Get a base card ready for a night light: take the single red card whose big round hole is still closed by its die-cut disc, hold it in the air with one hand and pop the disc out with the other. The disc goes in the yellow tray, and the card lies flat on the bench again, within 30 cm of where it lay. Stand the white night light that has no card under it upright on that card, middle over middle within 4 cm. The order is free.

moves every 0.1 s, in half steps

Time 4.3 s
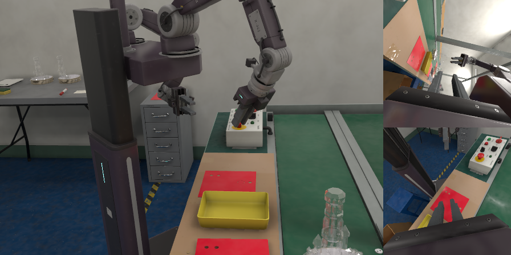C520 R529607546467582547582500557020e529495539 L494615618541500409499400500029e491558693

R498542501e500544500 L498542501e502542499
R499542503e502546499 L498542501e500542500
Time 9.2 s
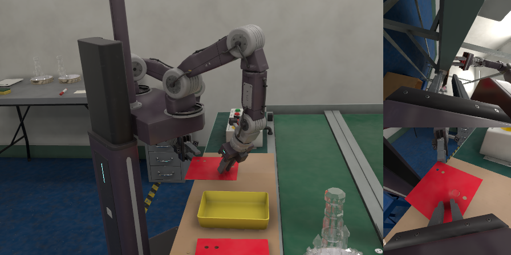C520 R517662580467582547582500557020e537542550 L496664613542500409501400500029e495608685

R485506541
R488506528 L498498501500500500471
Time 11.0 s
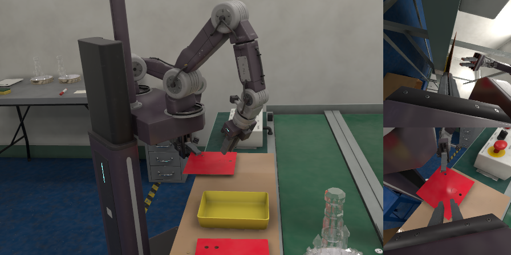C520 R522642576469585542578497563017e525524561 L497659613542501409498400498001e498603684

R551448437485474479500 L529424511519510473500
R552446435483472480496 L539414514526514461500
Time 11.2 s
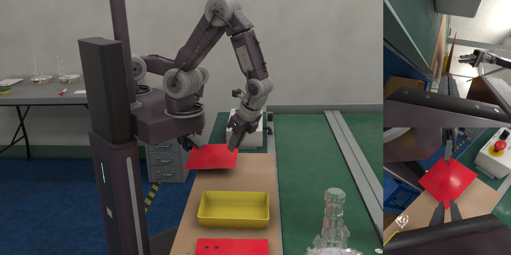C520 R528636570473590534571495570017e521519564 L501652614539504408489401492001e501592685

R550448436483472482500 L540410509532520451500
R545452439483470482500 L537408499536524442500
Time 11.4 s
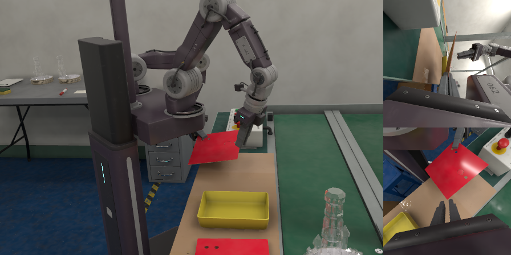C520 R534630563476594526563495577013e517517567 L505642615533509406472406481001e502576685

R539456440482470485500 L532408483536524430500
R533458441481470488496 L531410470533526422500
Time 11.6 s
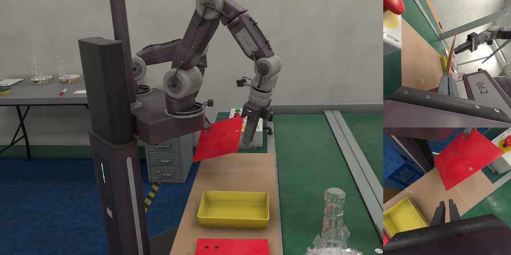C520 R538626556479596517554497584013e515515569 L509632613527515405448419473001e501560681

R529464443481470488500 L535424454529528418500
R525468448482470490500 L539438440523528417500
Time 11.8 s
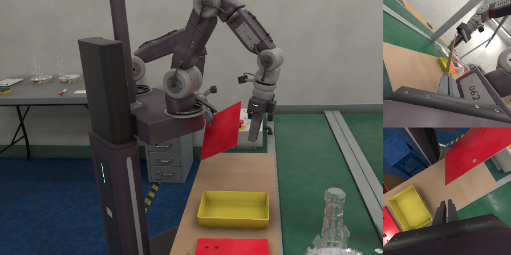C520 R541622550482598509544500590008e513514570 L513624609522518404423442471001e498548674

R521472453484472493500 L544458425519530417500
R518476455483474494500 L549476418513530420500
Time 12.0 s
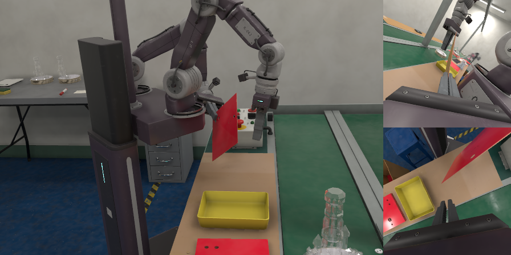C520 R544619544484599501534505594008e512513571 L517619601517520403407471478001e496543666

R512482458484476496500 L551492412508528423500
R510484462485476497503 L551502412506526427500
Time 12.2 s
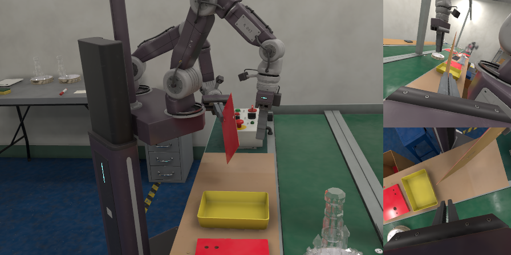C520 R545617540486599494526510596008e511513572 L523618591511519403401499489001e496544659

R507488464487476498503 L550512411505524430500
R501492467488478500489 L550520411504520432500
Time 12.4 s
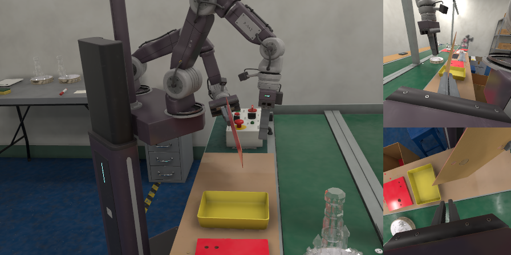C520 R546616535487598488517514598011e510512572 L528619581506519402403525499001e498548653

R497494467488480503500 L547526410505518434500
R491498468488480503500 L543532412505516434500
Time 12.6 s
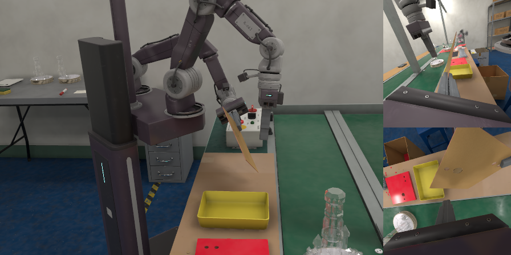C520 R546615532488598483509518598000e510512572 L533622571503520402412548506001e499554647

R485504467490478503500 L539538412504512432500
R481508467491478505500 L531542410502512432500
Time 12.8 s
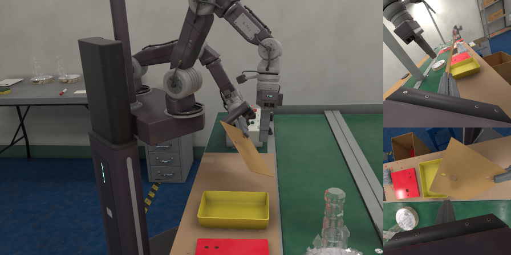C520 R545616528488597478501522598000e510512572 L537625562503520402427568512001e499561641

R474516467492476510500 L518546408500512428500
R466524466491472512500 L504548412499512427500
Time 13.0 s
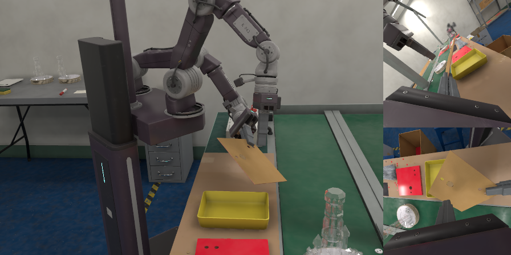C520 R542617524487596474492525597000e510512571 L539630551502519402448584515001e499569636

R455536466494470513500 L485550423498512429500
R446544467496468516500 L471548436498512434500
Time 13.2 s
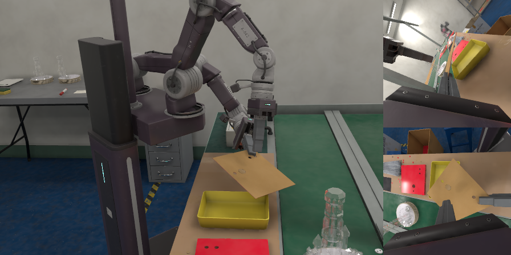C520 R538621521486595471480526594000e510513569 L538635542502518402473595517001e497577631

R444546472497468515500 L469540455497510451500
R447542478501470513500 L476528475498506469500
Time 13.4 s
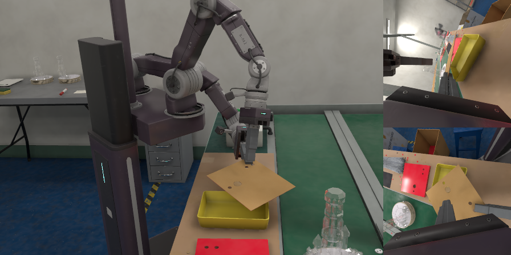C520 R532627517484593468467525591000e511514566 L535639537501516401493598516001e495583627

R461532486502480511500 L486514492498502485500
R474520492500488507500
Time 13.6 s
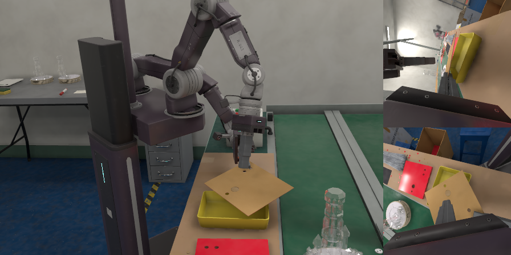C520 R528631515483593468458522588000e512515563 L533641535501516401500599516001e494584627

R489508497499494503500 L499502503
hold
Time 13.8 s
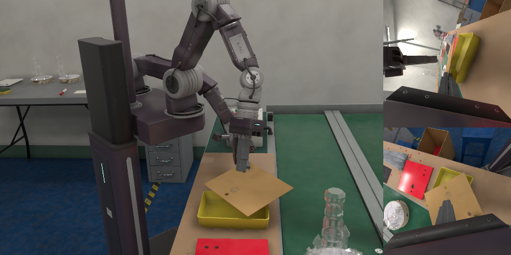C520 R526632515482593468456522587000e512516563 L533641535501516401500599516001e494585627

hold
hold
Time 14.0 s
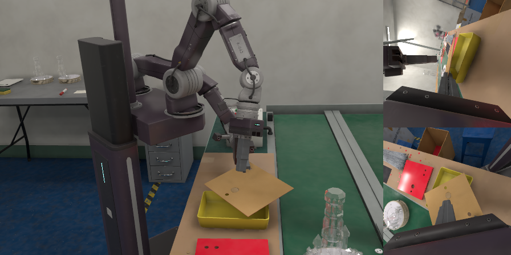C520 R526632515482593468456522587000e512516563 L533641535501516401500599516001e494585627

R492508495
R485520486
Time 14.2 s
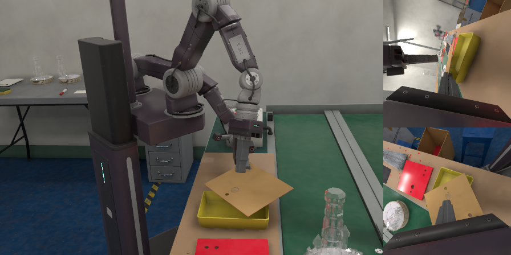C520 R525633514482593468456522587000e512516562 L533641536501516401500599516001e494585627

R475534477
R472540472498500501500
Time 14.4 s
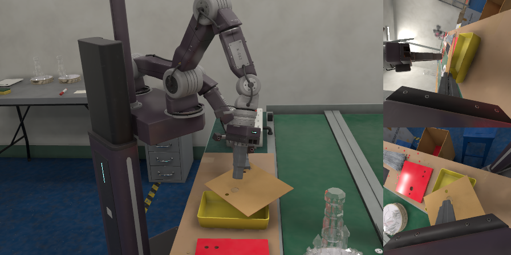C520 R523637511482593468456522587000e513518558 L533641535501516401500599516001e494585627

R476538479
R486530488
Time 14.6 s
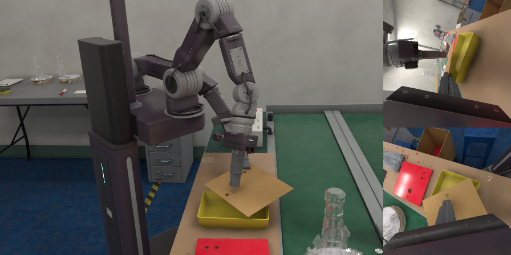C520 R520642509482593468456522587000e514521554 L533641535501516401500599516001e494585627

R492522498
R497516502
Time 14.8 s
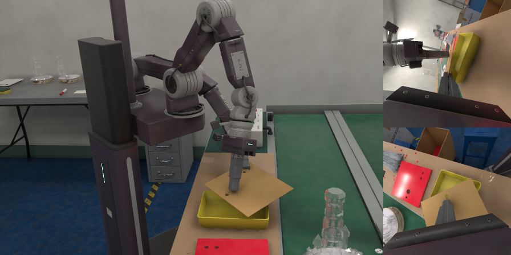C520 R520644508482593467456522587000e515522552 L533641535501516401500599516001e494585627

R500512504
R499508503
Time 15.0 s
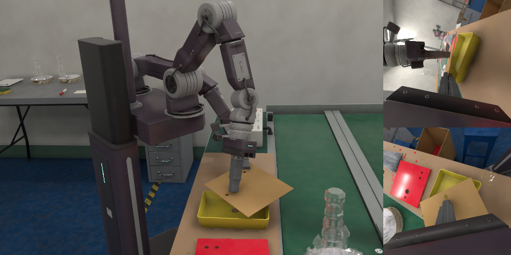C520 R520645509482593467456522587000e516523551 L533641536502516401500599516001e494585627

R499504503
hold
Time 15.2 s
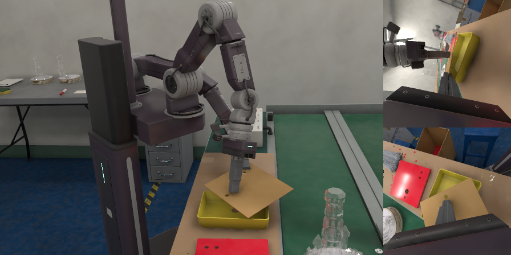C520 R520645509482593467456522587000e516524551 L533641535502517401500599517001e494585627

hold
R500488504
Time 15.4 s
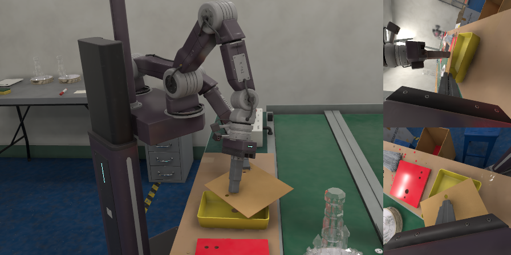C520 R520645509482593467456522587000e516524551 L533641535501517401500599517001e494584627

R501474506 L499496503
R501452506500502500500 L505494509498500504500
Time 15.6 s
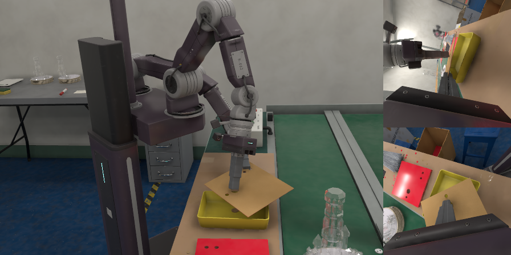C520 R520642509482593467456522587000e515522553 L534641536501516401499599516001e494585627

R504430507497504499500 L514488515498496508500
R505412509496508498500 L529480534501492518500
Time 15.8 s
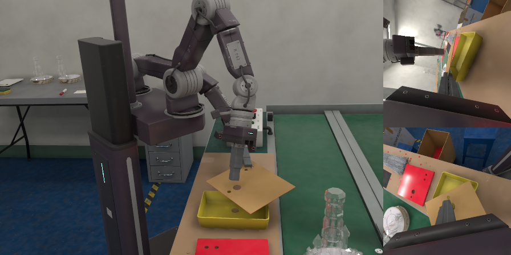C520 R521634510482592466458524587000e512518558 L536639537502516401495599516001e495584627

R503406512495514496510 L541470555502490527500
R501412513495520496506 L537466575503486540500
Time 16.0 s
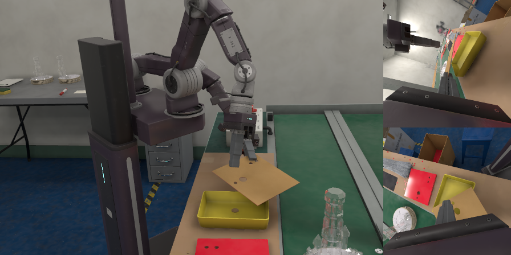C520 R521624511482592465463526589000e507513564 L541636544505517402483597516001e497580631

R498424517498522497508 L528466590503484552500
R494442522501524497500 L509464599500484560500
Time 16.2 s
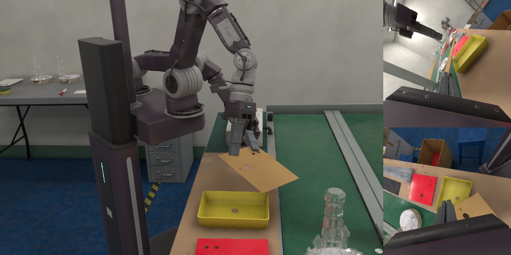C520 R521616513480592467471527592002e503511569 L543633554507519402463591515001e499573635

R493460527502526496507 L490464601496484565500
R491476533505526497500 L472464602493484567500
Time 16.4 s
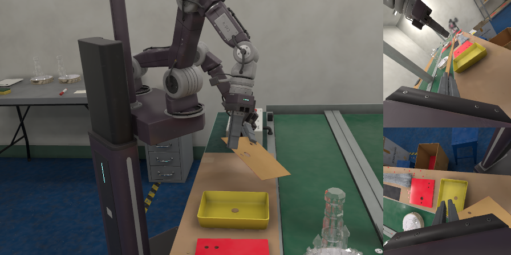C520 R520613516478593470480526594008e501510572 L542629565509520402441580511001e500565641

R492484537506526499503 L461464599492482570500
R492494542507528500500 L454464595490480571500
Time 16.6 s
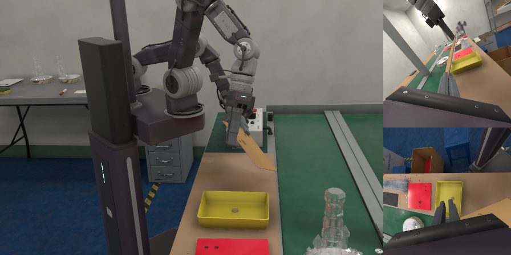C520 R520611520476594474490524596011e500509574 L538625576511520403422562504001e500558648

R490500546510528501503 L447466591489480572500
R490506550512528500500 L442470590485480574500
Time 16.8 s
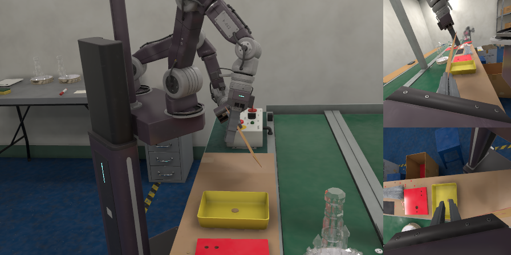C520 R519612525473594480500521598014e500509574 L532622585514519403408540494001e499551654

R492510553512530500503 L436474589485478576500
R492514561513532502500 L432480586482474580500
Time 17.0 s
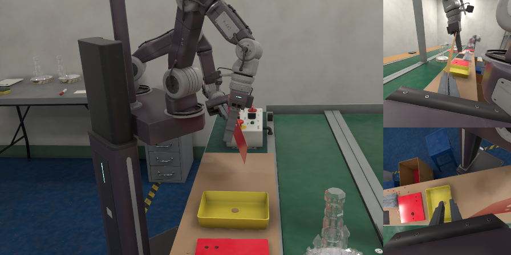C520 R518613531471595487511517598017e500509574 L525619595518518403402512484001e497546660

R492518565514532504503 L433490583478474585500
R495522570515534505500 L438508576474474590500
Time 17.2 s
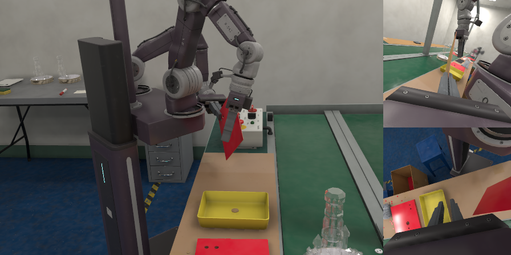C520 R517615538469595495523512597020e502509574 L519619604523517404406479474001e496544667

R495524575515538505500 L443528568470474592500
R497526578515538505500 L451552554465476590500
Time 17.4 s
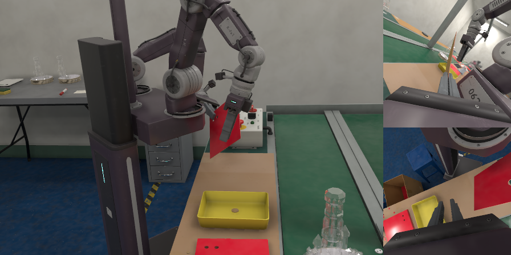C520 R517618546467594505536508593020e504510573 L513623611527515405421447469001e497547675

R497528578516538507500 L458574539461480588500
R499530577514536508500 L463588524460482582500
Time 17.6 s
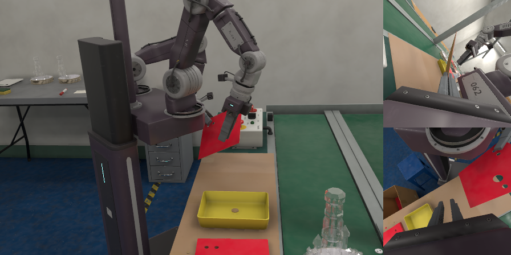C520 R517621554465593515549505587020e506511571 L509631614531509405445421474001e500559681

R499532573514534508500 L463596512462482573500
R499534570514534508500 L457596502464482565500
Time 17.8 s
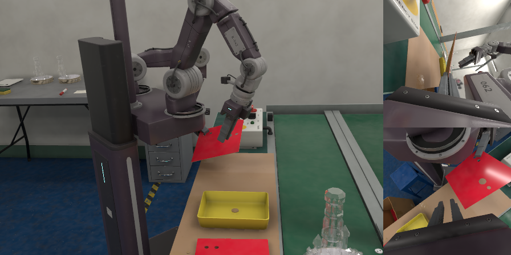C520 R517625562464591523559503581020e509512570 L505642615535504406469406484001e502575685

R499536570514534508500 L452594493468484556500
R499546570514532508500 L454586492477488544500
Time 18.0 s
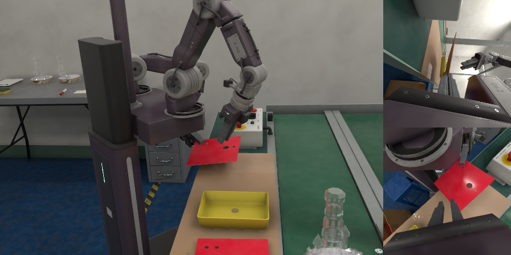C520 R517629569465588532568501573020e513515568 L500652614540501408489401494001e501591686

R499556570514532508500 L461574493484492532500
R496570565512528509500 L476556498492496518500
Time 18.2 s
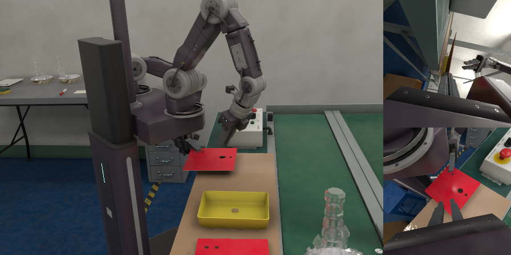C520 R517636577465585540576501565020e519518565 L497659614542500409499400500001e498602686

R494580557510524506500 L488540500
R493586543506516503500 L497524502501500502500
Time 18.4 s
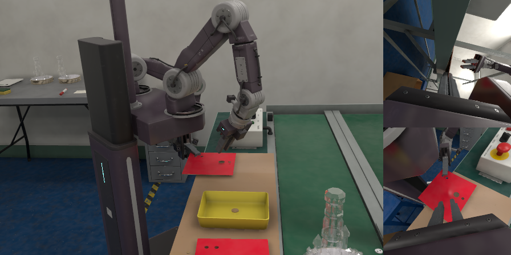C520 R517645583466582546581501558020e526525560 L496663614542500409501400500001e496606686

R491582528503508501500 L498512501501500502521
R491562517
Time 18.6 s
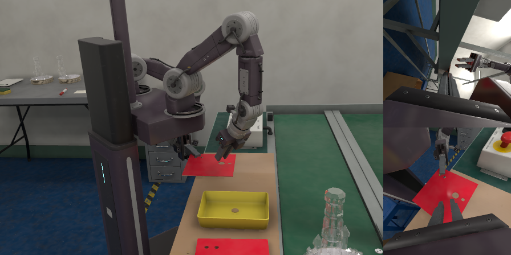C520 R516654585467581547582501557020e533533556 L496664614542501409501400500015e495607686

R492540510
R495520503
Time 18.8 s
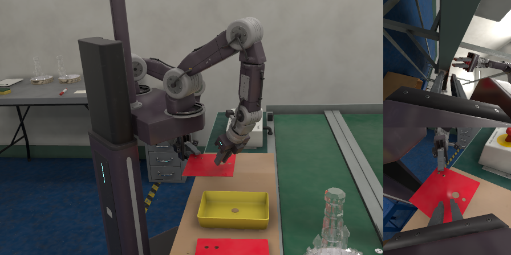C520 R515657586467582547582500557020e536537555 L496664614542501409501400500022e496607686

hold
hold
R498498501
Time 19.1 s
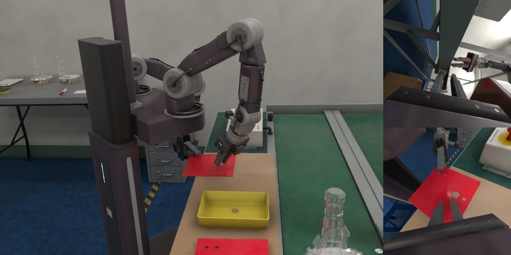C520 R515658586467582547582500557020e536538554 L496664614542501409501400499022e496607686

hold
hold
R499506503
